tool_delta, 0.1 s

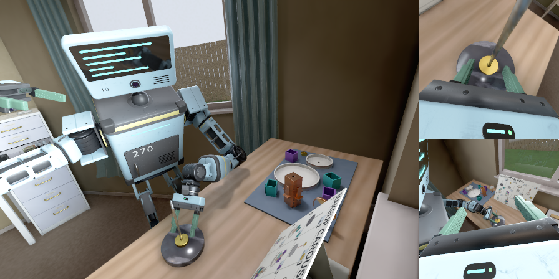R -428 43 468, 94 34 1, 3 -6 -100, 110. L -171 539 466, -26 68 -69, -94 -1 34, 63. Base. Camera 589, -6 40 91, 99 14 0

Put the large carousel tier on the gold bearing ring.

R500499500 L497496458502499499500 B500500500
